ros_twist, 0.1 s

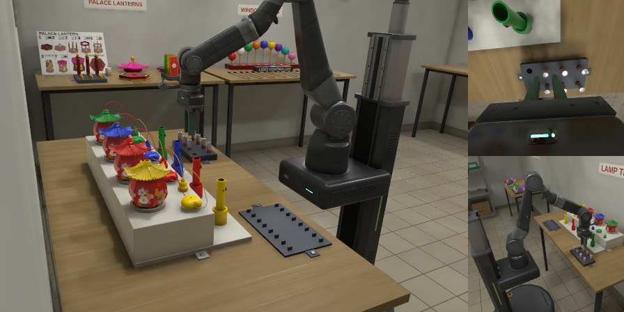R 492 -187 87, 0 0 -100, -3 -100 0, 24. Base. Camera 977 972 460, -46 -82 -34, -88 48 5

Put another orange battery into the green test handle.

twist: {linear: {x: 0.000, y: 0.005, z: -0.077}, angular: {x: 0.00, y: 0.00, z: 0.00}}
gripper: {position: 0.024}
cmd_vel: {linear: {x: 0.000, y: 0.000}, angular: {z: 0.00}}
